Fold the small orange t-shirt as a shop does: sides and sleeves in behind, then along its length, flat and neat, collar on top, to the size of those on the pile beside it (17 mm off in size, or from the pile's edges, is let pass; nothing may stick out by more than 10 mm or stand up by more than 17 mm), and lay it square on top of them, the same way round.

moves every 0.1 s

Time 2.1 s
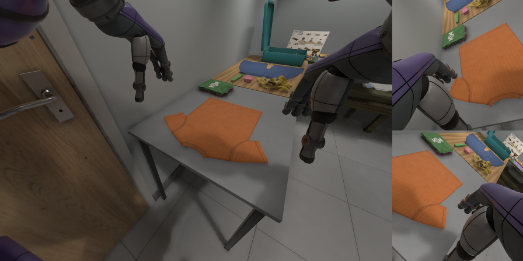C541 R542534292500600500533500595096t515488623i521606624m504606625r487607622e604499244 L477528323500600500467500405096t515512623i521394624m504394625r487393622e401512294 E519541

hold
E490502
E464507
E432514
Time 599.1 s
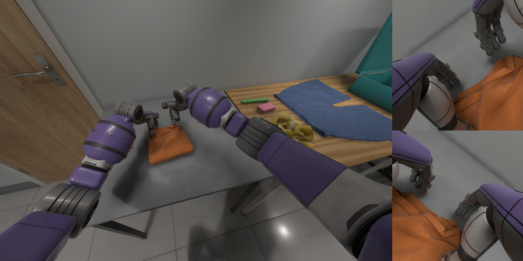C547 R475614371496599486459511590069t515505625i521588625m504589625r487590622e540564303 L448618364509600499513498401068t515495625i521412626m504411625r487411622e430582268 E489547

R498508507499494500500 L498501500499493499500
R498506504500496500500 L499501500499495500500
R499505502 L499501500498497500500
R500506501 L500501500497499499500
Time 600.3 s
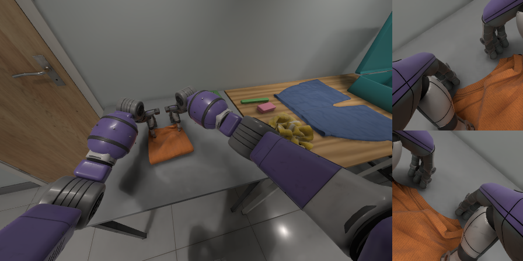C547 R474620374497599485452511587069t515505625i521588625m504589625r487590622e536563303 L448620364513599491522489403069t515495625i521411626m504411625r487411622e433579271 E489547

Rt500504500i500497500m500499500r500494500 L500501499t501490500i500506500m500504500r500505500
R501500499499500500500t500508500i499495500m500497500r500494500 L500501498t500494500i500504500r500504500
R501500498t501511500i499493500m500496500r500495500 L500500498t500493500i500505500m500505500r500505500
R501500498t500507500i500495500r500496500 L500500498t499503500i500500499m500503500r500499500
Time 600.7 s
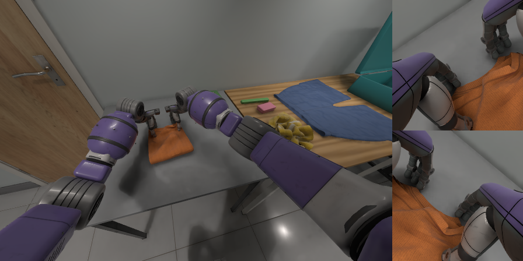C547 R474620373497599485452512587058t515511625i521583625m504586625r487583622e536564303 L448620363513599491522488403055t515486625i521417626m504415625r487418622e433579271 E489547

R501501498t500509499i500494499m500495499r500495500 L501500498499500500500i500499500r500498500
R501501498t499498500i501500500m500498500r501500500 L501500498t499504499i501500500m500501500r500499500
R501500498499500500500t500496500i500502500m500498500r500502500 L501500498i500501500
R501500499t500496500i500501500m500498500r500501500 L500501498500500499500t500497500i500502500r500505500
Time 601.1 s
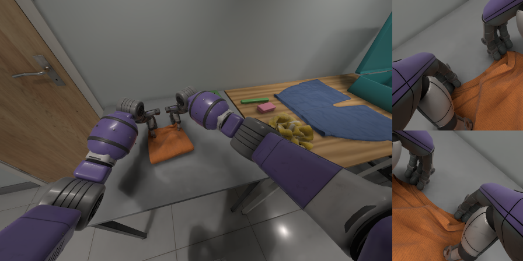C547 R474620372497599484452512587051t515515624i521580625m504582625r488581622e537564303 L448620363513599490522487403057t515489624i521417625m504417625r487417622e433580270 E489547

R501500499499500499500i500499500m500498500r500499500 L500501498t501492500i499505500m500503500r500506500
R501500498t500503500i500498500m500499500r500495500 L500500498499500500500t501487499i500507499m500504499e496498500
R501500498t500509499i500496500m500499500r500494500 L500500498t501488499i500507500m500504500r500504500
R502501498499500500500t501513499i500494500m500498500 L500500498499500500500t500490499i500506500m500505500r500505500
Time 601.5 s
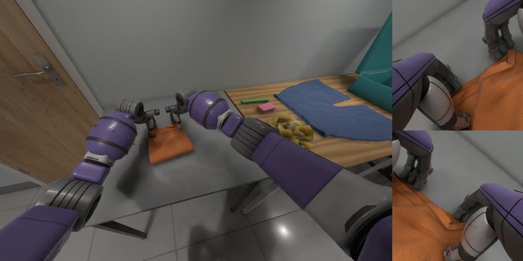C547 R475620372498599483452514587051t515514624i521580625m504581625r488579622e538564303 L448620362513599489522487403043t516480624i521423625m504420625r487422622e431580270 E489547

Rt501511499i500493500m500496500r500497500 L501500498499500499500t500493499i500505500m500505500r500505500
R501500499499500500500t500509499i500494500m500495500r500496500 L501500498499500499500i500505499m500505499r500506500
R501500498499500499500t500507499i500494499m500495499r500495500 L501500499499500499500t500499500m500504500r500505500
R501500499499500499500m500496499r500495500 L500500499499500500500i500501500m500503500r500504500
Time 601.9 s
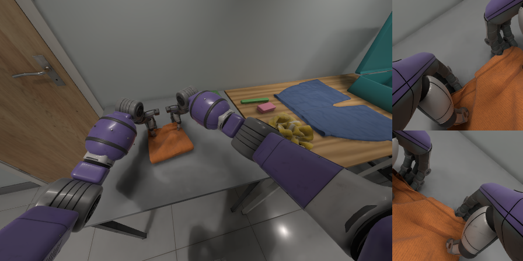C547 R476620371498598481452515586031t516527623i521571625m504576625r488573622e538564303 L448620361514598488522485404029t516472623i521430624m504427624r487430622e431580270 E489547

R500500499t500501500i500498500m500497500r500496500 L500500499499500500500t500503501i500499501m500501501r500501500
Rt499498501r500497500 Lt500506501i500497501m500499500r500496500
Rr500497500 Lt499507501i500496500m500498500r500494500
Rm500499500 Lt499506501i500497500
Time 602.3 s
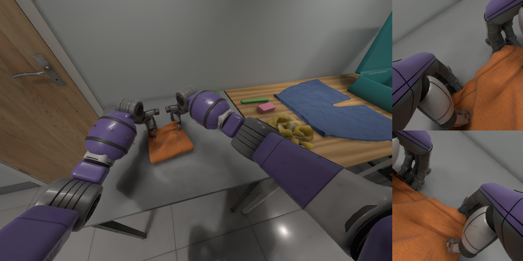C547 R476620370498598481452516586029t516527624i521569625m504573625r488568622e538564303 L448620360514598487522484404035t515477624i521428625m504427625r487428622e431579270 E489547

Rt500499500m500498500r500498500 Li500498500
Lt500503500
Rt500499500
Rt500499500
Lt501500500
Rt500499500i500501500 Lt500499500
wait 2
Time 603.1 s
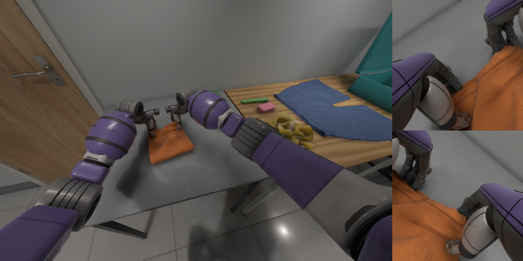C547 R476620370498598481452516586030t516525624i521570625m504571625r488566622e538564303 L448620360514598487522484404040t515481624i521426625m504426625r487425622e431579270 E489547

R500500500499500500500t500499500
Rt500498500i500501500m500501500r500502500 Lt500498500i500501500m500502500r500501500
R501500500499500500500t500497500i500502500r500506500 L500500499499500500500t500496500i500502500m500501500r500505500
R501500499499500499500i500501500m500499500r500505500 L501500499498500499500t501491499i500504500m500502500
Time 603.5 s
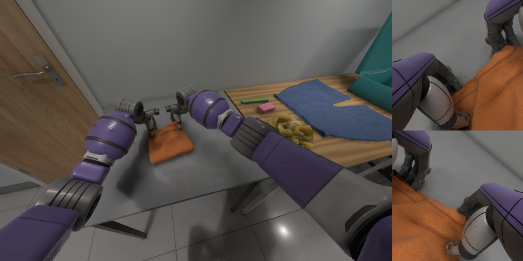C547 R476620370498598480452517586034t515523624i521571625m504572625r488570622e537564303 L448620360514598486522483404036t515478624i521427625m504427625r487428622e431579270 E489547

R501500499498500499500m500499500 L501500499498500499500t501488498i500506499m500503499r500505500
Rt500503500i500499500r500497500 L500500499498500499500i500506499m500504499r500503500
R501500499498500500500t500507500i500497500m500499500r500496500 L500500498t500493498i500505499m500504499r500503500
R501500498498500499500t500511498i500495499m500498499 L501500498499500500500t500495499i500504500m500503500r500503500
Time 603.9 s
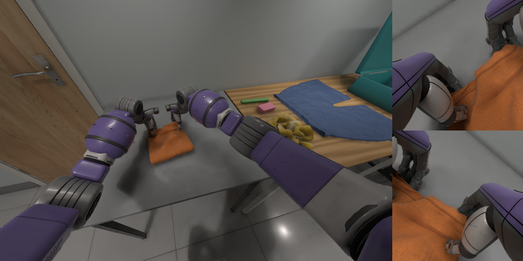C547 R476620370499597477452520586029t516527624i521569625m504571625r488568622e537563303 L449620359516597484522480404020t516467622i521434624m504431624r487433622e432579271 E489547

R501500498t500510498i500495499m500497499r500498500 L500500498498500500500m500503500r500503500
R500500498t500508498i500495499m500496499r500497500 L500500499t500497500i500503500m500503500r500503500
R501500499m500497500 L501500499t500497500m500503500r500503500
R501500499 L501501498t500497500i500503500m500503500
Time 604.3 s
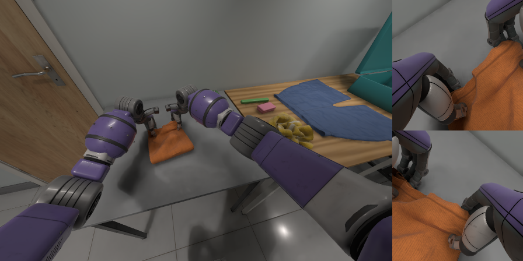C547 R477620369500597476452521585017t516534622i521564624m504568624r488565622e537563303 L449620359516597482522479405014t516464622i521437624m504433624r487437622e432579271 E489547

R501500498t500503500i500498500m500498500r500498500 L501500498t500497500i500503500m500503500r500502500
R501500498i500498500m500497500 L500500498t500496499i500503499m500503499r500503500
R501500499499500500500t500503500i500497500r500498500 L500500498i500503499m500504500r500503500
R501500499t500504499m500497500r500498500 L500500498t499496499i500503499r500503500
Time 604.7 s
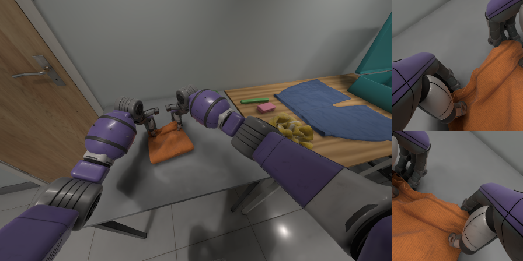C547 R477620368500597476452521585013t516536622i521562624m504566625r488563622e538564303 L449620358516597482522479405009t517462622i521439624m504437624r487440622e431579270 E489547

R501499498t500504499i500497500m500497500r500498500
Rt500504499r500498500 L500499499
R501500499501500500500i500497499m500497499r500498500 L500499498t500496499i499503500m500502499r500501500
R500500499t500504499i500497499r500498500 L500499498501500500500
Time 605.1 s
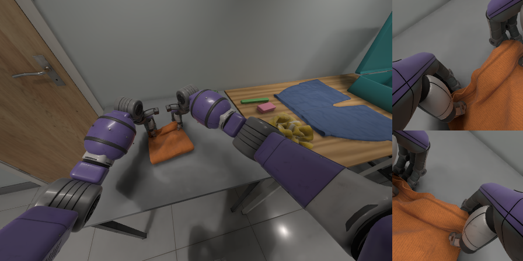C547 R477620368500597477452521585009t516538622i521560624m504564624r488560622e539564303 L449620357516597482522479405007t516462622i521440624m504438624r487441622e431580270 E489547

R501499498501500501500 L500500498502500500500t500496499r500502500
R501499498502500501500m500498500 L500499499502500501500t500495499i500504499m500502500
R501499499503500501500r500499500 L500499499503500501500
R501499499503500501500t500504499i499497500 L500499499503500501500m500503500
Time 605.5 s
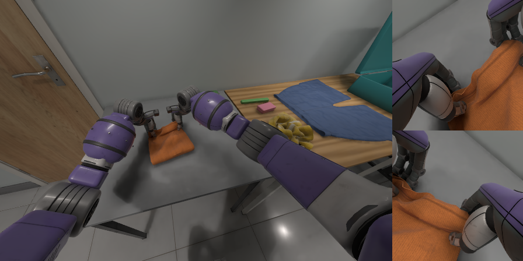C547 R477619367499598480452517586008t516538622i521560624m504562625r488559622e542566303 L449619357515598486522483404006t516461623i521441624m504439625r487442622e430581268 E489547

R501499499503500501500 L500499498503500501500t500494498i500504499r500502500
R501499499503500501500m500498500 L501499499502500501500i500505499
R501500500502500501500t500505499i500497499r500499500 L501499499502500501500
R500500500i500496499m500497500 Lm500502499
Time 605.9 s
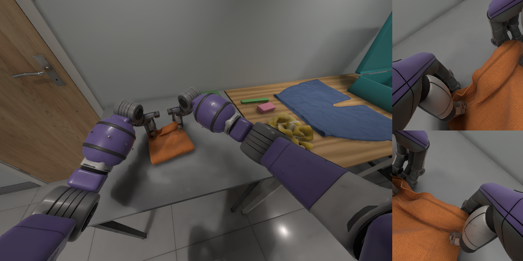C547 R478619367497599483452513587007t516538623i520559624m504562625r488558622e544568302 L449619356513599490522487403006t516461623i521441625m504440625r487444622e430583267 E489547

Rm500497499r500498500
Rt500506498i500496499 Lm501503499
Rm500497499
Ri500496499r500499500
Lt500493498
hold
Lr500501500
Li500505498
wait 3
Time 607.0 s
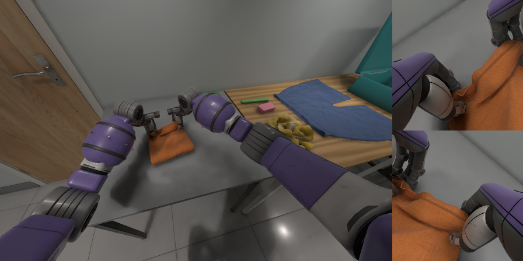C547 R478619367497599483452513587006t516538623i521559625m504560625r488556622e544568302 L449619356513599490522487403005t516461623i521441625m505441625r487445622e430583266 E489547

R501498499 L500498499
R501496499 L500496499
R501492498i500496499 L500493498
R501489497e507496503 L501489497
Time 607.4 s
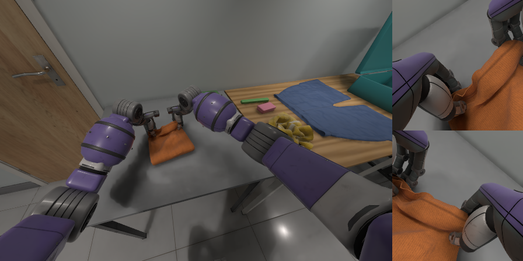C547 R478616366497599483452513587006t516538623i521559625m504560625r488556622e545568302 L449616356513599490522487403005t516461623i521441625m505441625r487445622e429583266 E489547

R502486496i500496499 L502486496
R502484496t500507498 L502484495
R502482495 L502482495
R502483494 L502483495
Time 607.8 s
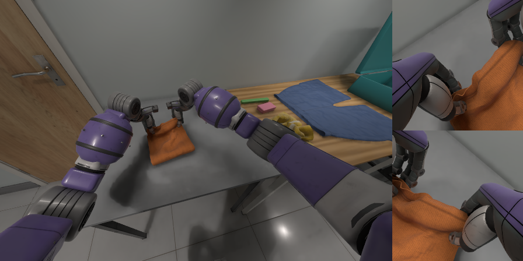C547 R479609364497599483452513587006t516538623i521558625m504560625r488556622e549566303 L450609354513599490522487403005t516461623i521441625m505441625r487445622e428582266 E489547

R502484494i500496499r500499500 L502484495
R502485495 L502485494
R503485494 L502485493
R503485493i500495498m500497499 L503485493
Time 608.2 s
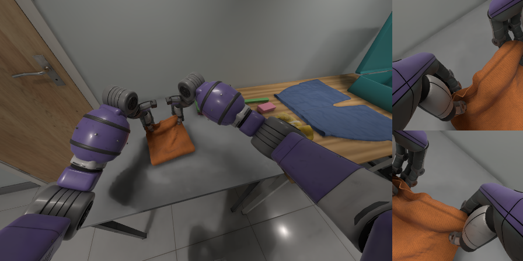C547 R480604362497599483452513587006t516538623i521558625m504560625r488555622e552565303 L451604351513599490522487403005t516461623i521441625m505441625r487445622e427581267 E489547

R503484492 L503484492
R504483491 L504483491
R504483490 L504484490
R503484490 L504485490
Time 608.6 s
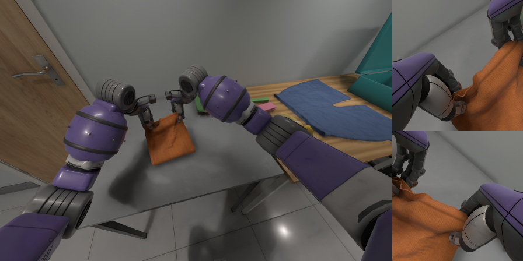C547 R481596358497599483452513587005t516538623i521558624m504560625r488555622e555564304 L453596347513599490522487403005t516461623i521441625m505441625r487445622e427581267 E489547

R503486491 L503486491
R503488492 L502488492
R503492494 L502491494
R502495496 L502494496
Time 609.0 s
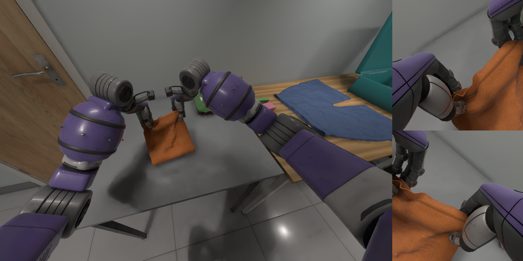C547 R483591355497599483452513587005t516538623i521558624m504560625r488555622e557563304 L454591344513599490522487403005t516461623i521441625m505441625r487445622e426580267 E489547

hold
R500499500
hold
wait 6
R501498497 L500498498
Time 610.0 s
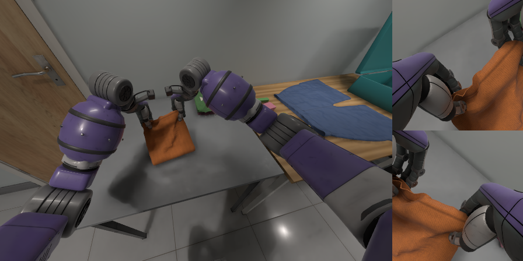C547 R483591354497599483452513587005t516538623i521558624m504560625r488555622e557563304 L454591344513599489522487403005t516461623i521441625m505441625r487445622e426580267 E489547

R502496495501500500500 L501496495
R503494491 L503494491501500500500
R504491488502500501500e511499499 L505492488502500501500
R506488485503501501500e514499498 L505489485503501501500
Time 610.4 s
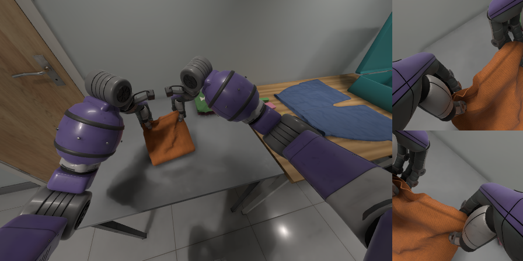C547 R483589351497599484452512587005t516538623i521558624m504560625r488555622e560563304 L455589341513599491522488403005t516461623i521441625m505441625r487445622e426581266 E489547

R507487484503501501500e513500497 L506487484503501501500
R506487484503500501500e512500497 L506486485503500501500
R506487486503500501500 L506487487503500501500
R505487489503501501500 L505488489503501502500
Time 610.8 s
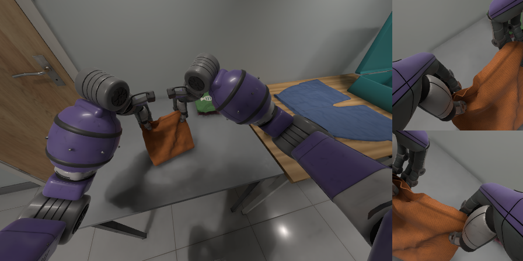C547 R486583344495599490453506588005t516538623i521558624m504560625r488555622e565563302 L458583334511599496522494403005t516461623i521441625m505441625r487445622e425582265 E489547

R504488492503501502500 L504488492503501502500
R504489495503501501500 L503488496503501501500
R504489497503501501500 L503488498503501501500
R503487498504501502500 L503488499504501501500
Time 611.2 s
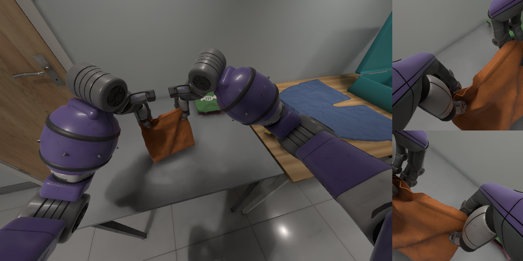C547 R488578342493600495454501589005t516538623i521558624m504560625r488555622e568562302 L459578332509600501521499402005t516461623i521441625m505441625r487445622e425581266 E489547

R503488498504501502500 L504488499504502502500
R504488498504501501500 L504488500504502502500
R504487498505501501500 L503487500505502501500
R504488498505501501500 L503488500505501501500
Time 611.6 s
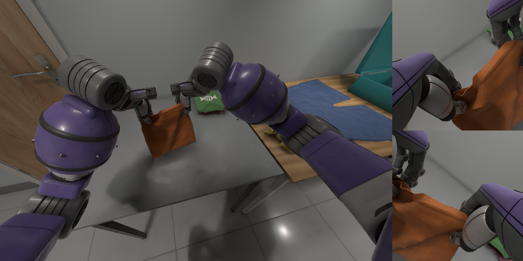C547 R489572341490599502455493589005t515538623i521558624m504560625r488555622e570561302 L461572332507599508518506402005t516461623i521441625m505441625r487445622e425580267 E489547

R504489498504502501500 L503489500504501502500
R503491499503502502500 L503491500504502501500e496495503
R503492499503501502500i499496499 L502492500504501501500e496496502
R502494499 L501494500
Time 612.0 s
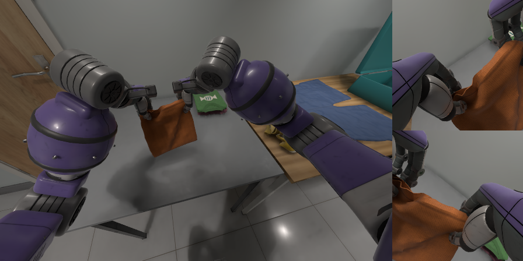C547 R491568341488599508458488590005t515538623i521558625m504560625r488555622e572560302 L462568332505599514516513402005t516461623i521441625m505441625r487445622e424578268 E489547

R501496500502500500500 L501496500501501500500
hold
R500500500t501508498 L500500500
hold
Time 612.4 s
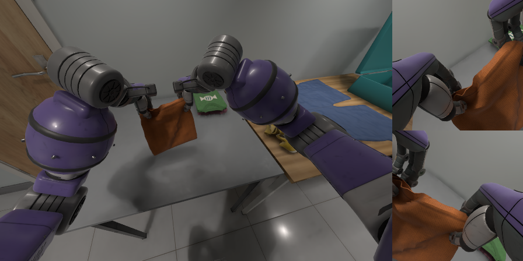C547 R491567341488599510458486589005t515539623i521558625m504560625r488555622e572560302 L462567332505599514515514402005t516461623i521441625m505441625r487445622e424578268 E489547

hold
Ri500495498m500497499r500499500
hold
hold
hold
